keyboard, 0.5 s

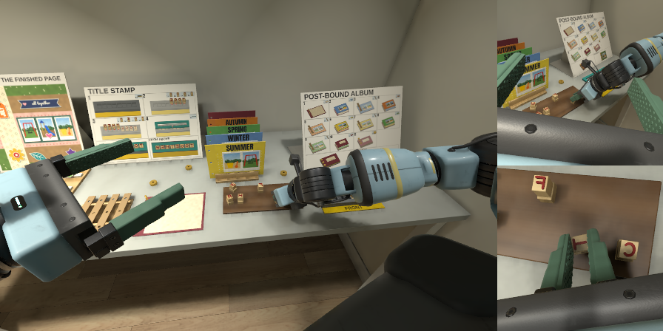R 100 488 433, -25 80 55, 91 0 42, 16. L -130 166 193, 65 7 76, 75 9 -65, 110. Base. Camera 1327, 0 64 77, 100 0 0

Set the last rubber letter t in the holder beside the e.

R> r20 x8
